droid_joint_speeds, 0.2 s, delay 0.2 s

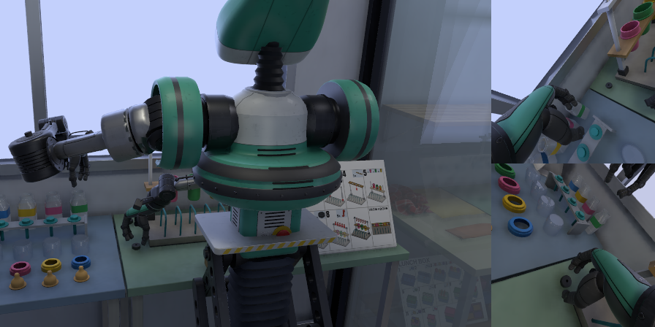R joints 52 -10 -90 62 24 -49 48, 410 239 30, 1 1 -100, 76 64 1, 43, tips 15 18 124, 24 75 126, 7 76 125, -10 40 66, -21 39 59. L joints 42 65 -41 82 84 -55 -21, 541 401 188, -1 -1 -100, -90 43 0, 44, tips 15 -17 124, 24 -76 125, 6 -76 125, -10 -40 67, -21 -39 60. Torso joints 355. Base. Camera -945 391 724, 89 -33 -31, -32 -94 6

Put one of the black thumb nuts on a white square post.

[-0.04, -0.05, -0.01, -0.13, -0.02, 0.08, -0.01, 0.56, 0.000, 0.000, 0.000, 0.000, 0.000, 0.000, 0.000, 0.000, 0.000, 0.000, 0.000, 0.000, 0.000, 0.000, 0.000, 0.00, 0.00, 0.00, 0.00, 0.00, 0.00, 0.00, 0.54, 0.000, 0.000, 0.000, 0.000, 0.000, 0.000, 0.000, 0.000, 0.000, 0.000, 0.000, 0.000, 0.000, 0.000, 0.000, 0.000, 0.000, 0.000, 0.00]
